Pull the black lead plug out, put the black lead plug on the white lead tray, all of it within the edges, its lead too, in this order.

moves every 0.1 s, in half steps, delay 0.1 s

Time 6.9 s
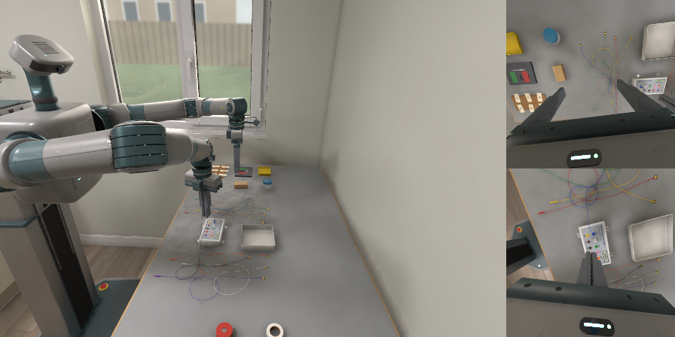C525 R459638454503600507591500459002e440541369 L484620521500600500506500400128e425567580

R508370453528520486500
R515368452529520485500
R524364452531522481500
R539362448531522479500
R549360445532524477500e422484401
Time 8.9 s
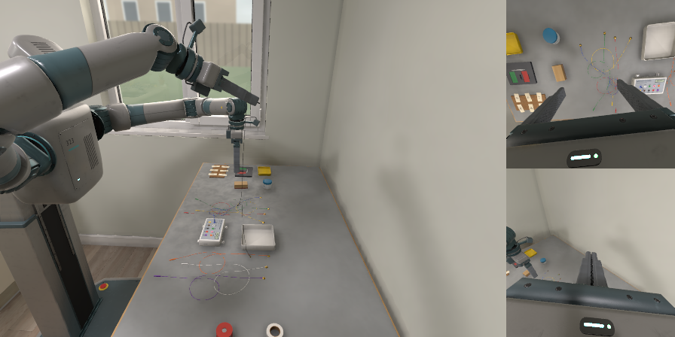C525 R504524427580542543547500412002e404520330 L484620521500600500506500400128e425567580

R520394520511516476500e510464535
R522416530510514478500e518472539
R522440534509512480500
R524464535506512481500
R524480535506510483500
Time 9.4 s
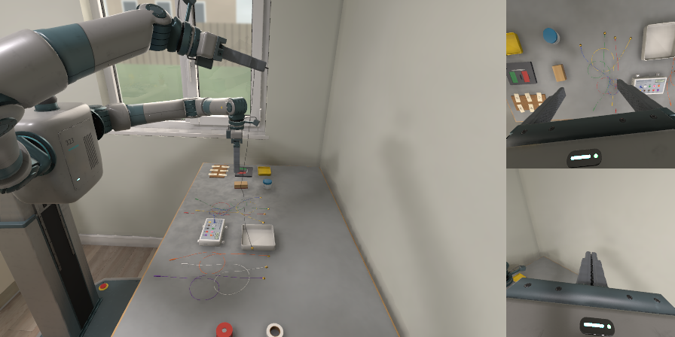C525 R508506432589526537538500407002e407514338 L484620521500600500506500400128e425567580

R522490534504508486500
R522494534504506491500
R522496534
R522498534502502496500
R522498534
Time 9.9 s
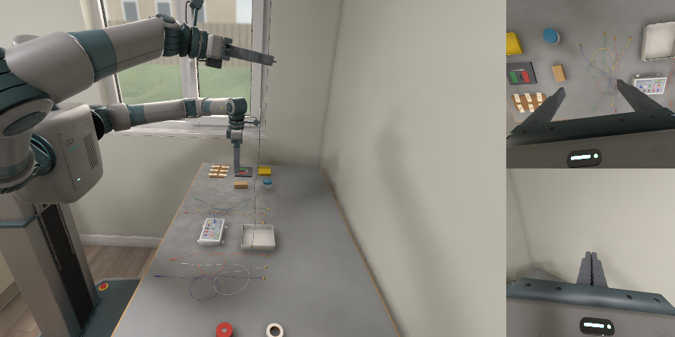C525 R514505439593518533533500406002e413513344 L484620521500600500506500400128e425567580

R521498536e525494538
R523498537
R522498534
R517498525
R510498518
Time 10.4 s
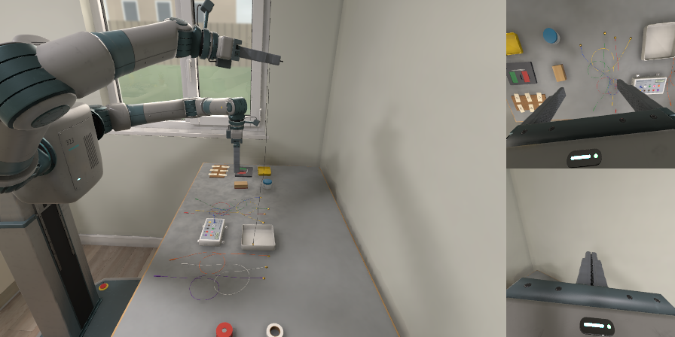C525 R519505446593517533533500406002e417512351 L484620521500600500506500400128e425567580

hold
hold
hold
hold
hold
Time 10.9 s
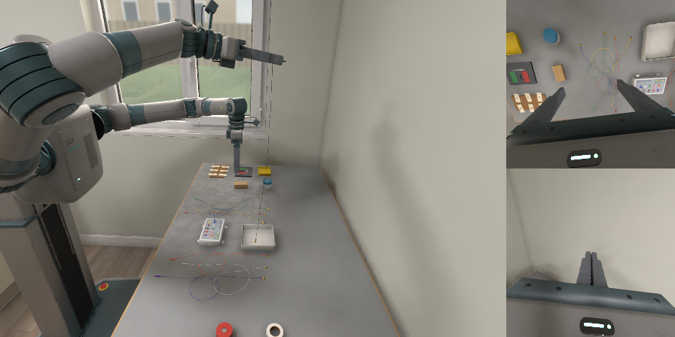C525 R520505448593517533533500406002e418512352 L484620521500600500506500400128e425567580

hold
R496498500
hold
hold
hold
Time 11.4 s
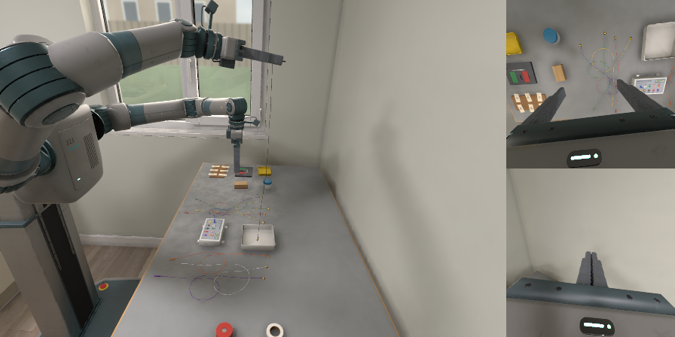C525 R520505448593517533533500406002e418512352 L484620521500600500506500400128e425567580

hold
hold
hold
hold
hold
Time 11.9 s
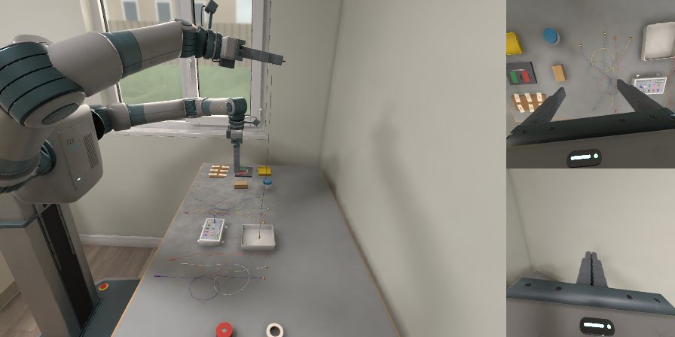C525 R520505448593517533533500406002e418512352 L484620521500600500506500400128e425567580

hold
hold
hold
hold
hold
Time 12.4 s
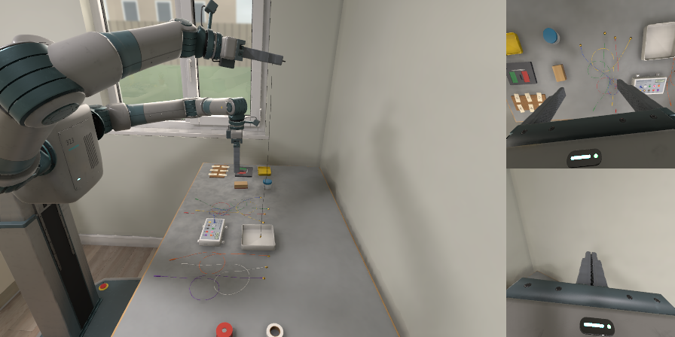C525 R520505448593517533533500406002e418512352 L484620521500600500506500400128e425567580

hold
hold
hold
hold
hold
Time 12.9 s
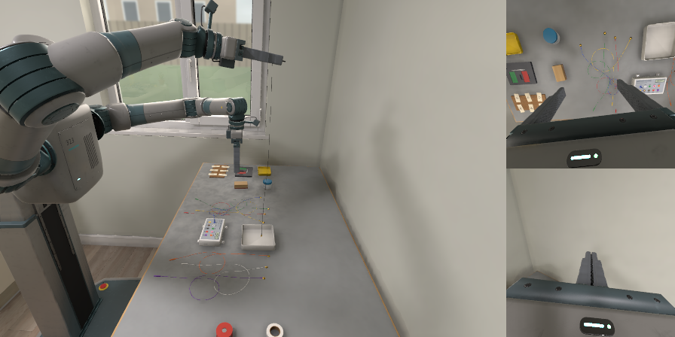C525 R520505448593517533533500406002e418512352 L484620521500600500506500400128e425567580

R514512508
R527526523
R528542559e540514551
R516550591e547512572
R501554608e549510581
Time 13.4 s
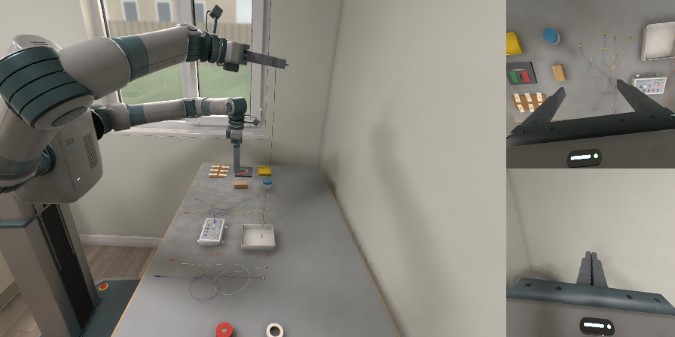C525 R524510453593518533533500406002e422513359 L484620521500600500506500400128e425567580

R491552608e545512580
R485548592e538512570
R479540576e530512560
R466532561e519506546
R445522548e507498532
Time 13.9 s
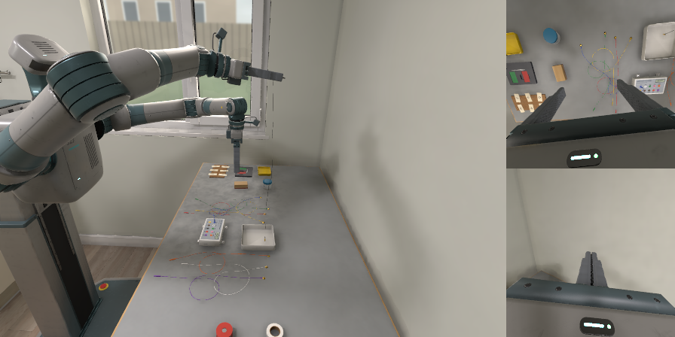C525 R521521474593517532533500406002e429515372 L484620521500600500506500400128e425567580

R415514527499500502500e494486508
R390508505e482480485
R385506483e476480470
R394508467e474484460
R415510459e475490458
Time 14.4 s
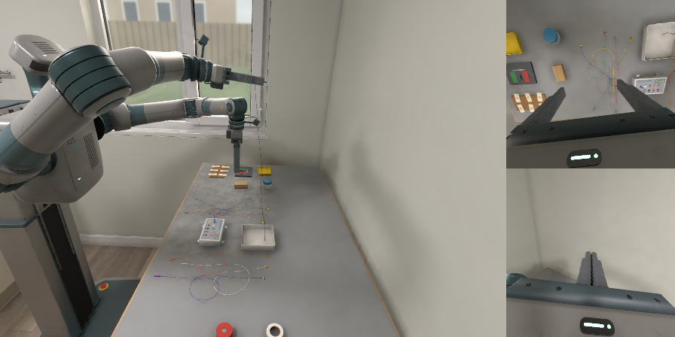C525 R502523475593517533533500406002e426511369 L484620521500600500506500400128e425567580

R434512457498500504500
R445516451
R451518443498500504500
R455524420499500506500e471516423
R462528395499500506500e461526401
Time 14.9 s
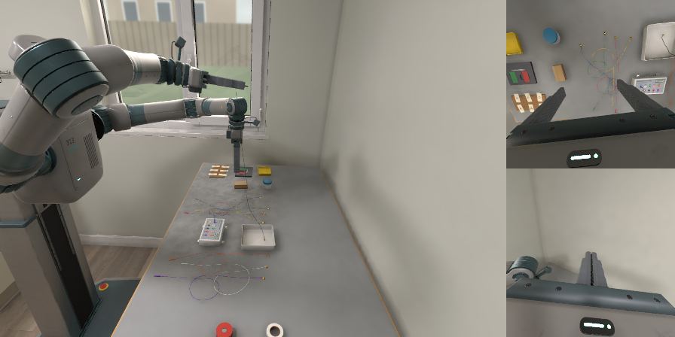C525 R491526467593519533533500406002e420511358 L484620521500600500506500400128e425567580

R479532367499500506500e451544377
R499534352498500505500e442560366
R528534357498500505500e445568379
R549532373498500505500e455568401
R566530398e471560432
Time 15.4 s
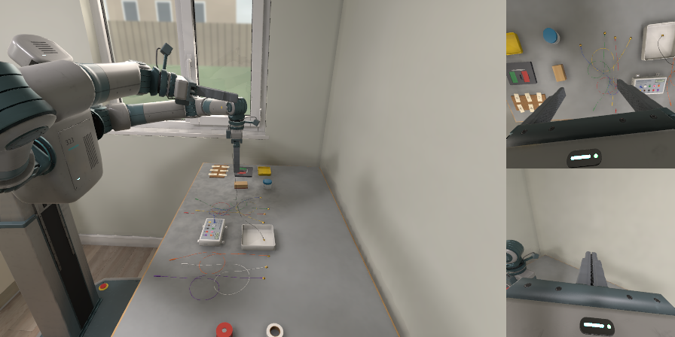C525 R492533438592524532533500406002e410522334 L484620521500600500506500400128e425567580

R574528424498500504500e489550457
R584530446498502504500e505538480
R594530463498502504500e520530500
R605532482498500504500e537524521
R613532498498500504500e549518538
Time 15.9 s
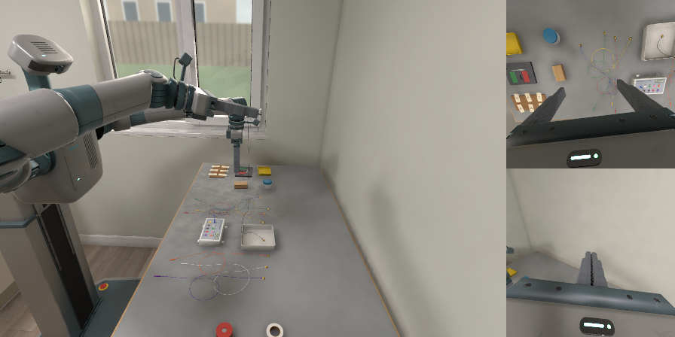C525 R510540426591527532533500406002e410529329 L484620521500600500506500400128e425567580

R613534516498500504500e561516554
R609534532498500504500e566510567
R591536546498502504500
R574536555498502504500
R551534563498500504500
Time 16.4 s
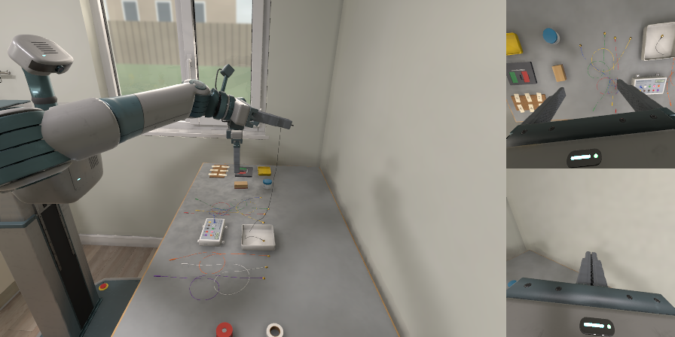C525 R532548432590531531533500406002e422531341 L484620521500600500506500400128e425567580

R530534569498500505500
R510538575498500505500e544506564
R496542582499500506500e541504565
R485550590499500506500e541506569
R478556591497500507500
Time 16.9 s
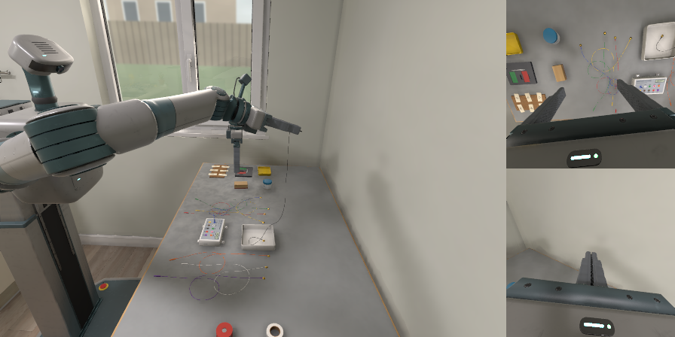C525 R535555445589534531533500406002e430532354 L484620521500600500506500400128e425567580

R475554583497500507500
R476546568497500507500
R483530543
hold
hold
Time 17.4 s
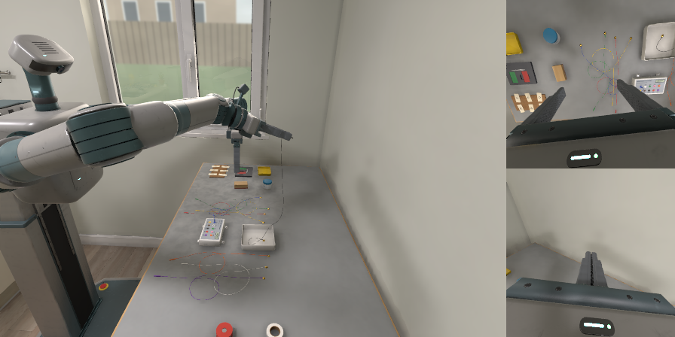C525 R532565460587539530533500406002e435534363 L484620521500600500506500400128e425567580

hold
hold
hold
hold
R491514516499500502500
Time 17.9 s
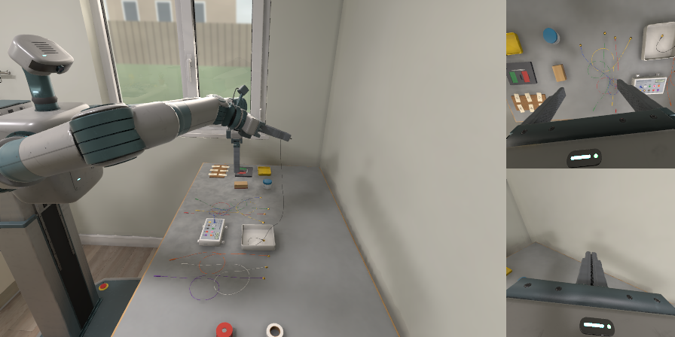C525 R531565460587539530533500406002e435534363 L484620521500600500506500400128e425567580

R481530533498500504500e514508528
R466554555498500505500e521514545
R450570567496500509500e524516553
R425582563497500512500e523522546
R403586548497500512500e518522532
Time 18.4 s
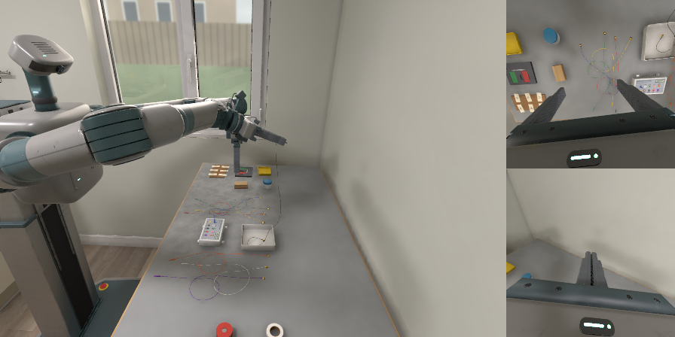C525 R526574469585543530533500406002e439536370 L484620521500600500506500400128e425567580

R384584524497500512500e510520511
R372582501497500512500e505520494
R372580477496500514500e499520478
R379580456494500513500e496526461
R395578437495500511500e490528449
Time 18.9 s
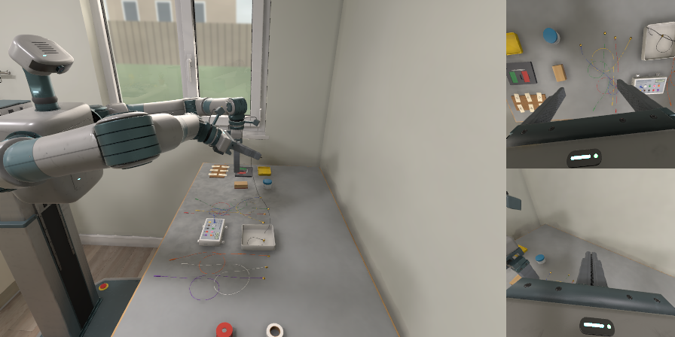C525 R503591472582550529533500406002e439540368 L484620521500600500506500400128e425567580

R412576423495500511500
R435574411497500512500
R455572405497500512500e472540417
R479570396497500512500e463538408
R500566388496500509500e454538402
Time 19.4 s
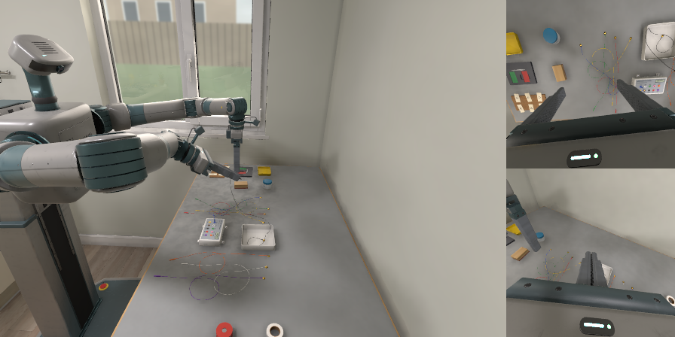C525 R488607455578557528533500406002e435547353 L484620521500600500506500400128e425567580

R529560383496500509500e448536402
R554556386497500507500e448534411
R584550397497500507500e459526435
R605544414498500505500e477524463
R619538440498502505500e500514496
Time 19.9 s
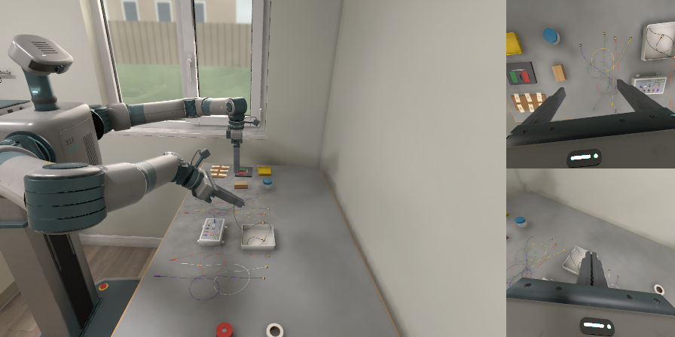C525 R498619433574562526534500406002e426553337 L484620521500600500506500400128e425567580

R627532467498502504500e523510528
R631528502498500504500e543506559
R627524536498500504500e561508589
R605524569498500504500e569508610
R576530598498500505500e568512621
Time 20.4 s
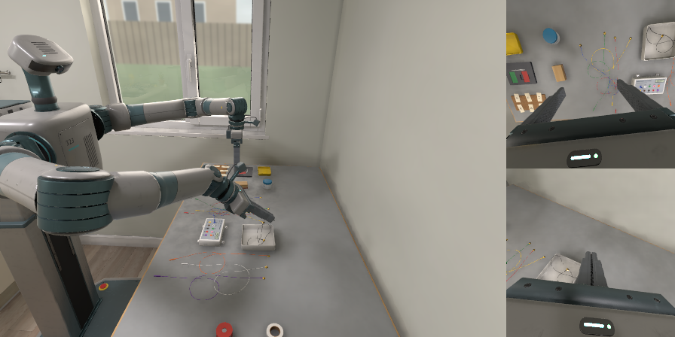C525 R526627432571566525533500406002e433554348 L484620521500600500506500400128e425567580

R534538619498500505500e563518623
R499548629497500507500e557526622
R472562625495500511500e547532614
R459574615496500514500e540540606
R446580594495500515500e530540588
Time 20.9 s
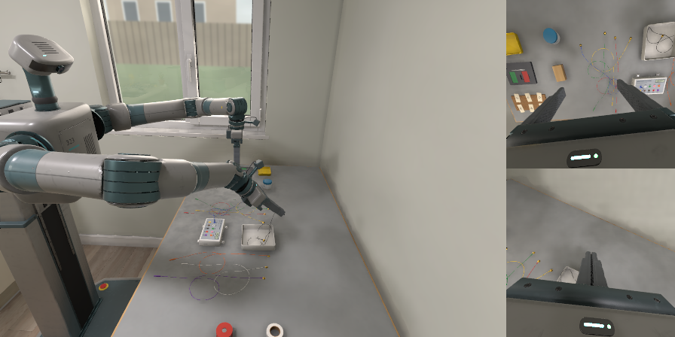C525 R528636454567570524533500406002e444559370 L484620521500600500506500400128e425567580

R433580575495500515500e521540569
R411570545496500514500e511530538
R395560518497500512500e504524511
R399548489498500510500
R419540470496500509500
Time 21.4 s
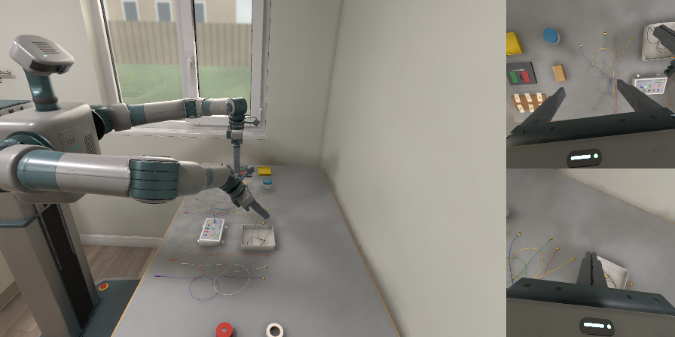C525 R513651465560577521533500406002e446565377 L484620521500600500506500400128e425567580

R451534462497500507500
R477530468497500507500
R496526476
R504524482499500506500
R506522487
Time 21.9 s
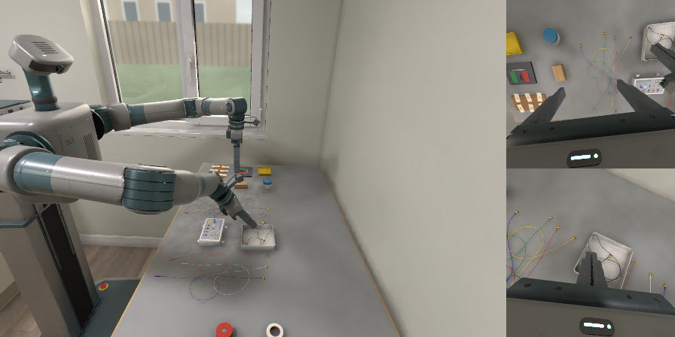C525 R505659459556580520533500406002e445567372 L484620521500600500506500400128e425567580

R506516492
R502510495
hold
hold
hold
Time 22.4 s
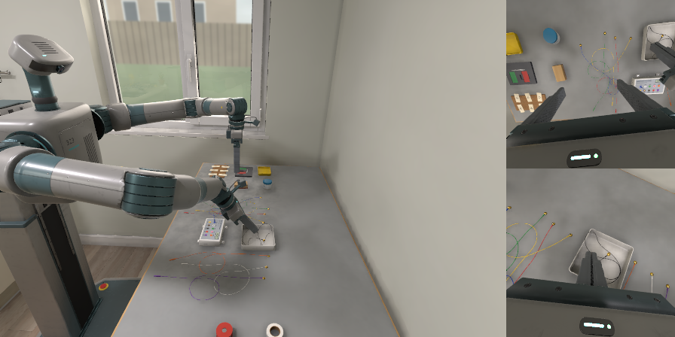C525 R506661458555581520533501406002e445569372 L484620521500600500506500400128e425567580

R498498499498500499520
hold
hold
hold
hold
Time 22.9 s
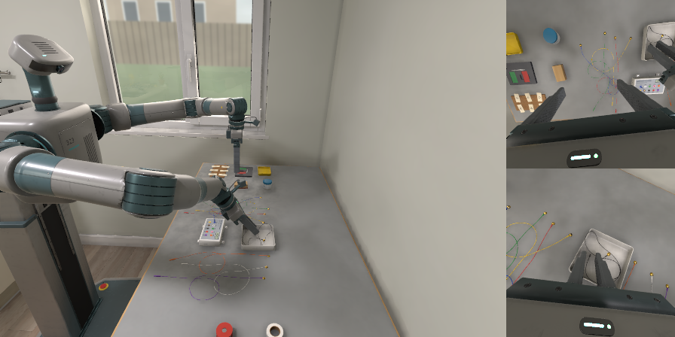C525 R506661458555581519533500406022e445569372 L484620521500600500506500400128e425567580

hold
hold
hold
hold
R495472498500500504500e501474507
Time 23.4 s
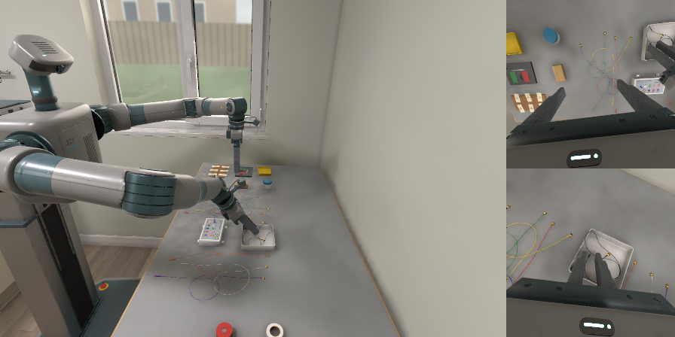C525 R506661458555581519533500406022e445569372 L484620521500600500506500400128e425567580

R491448496499500508500e499448506
R488430497494500517500e499426513
R489430500490500526500
R500444509489500534500
R516462523487500538500
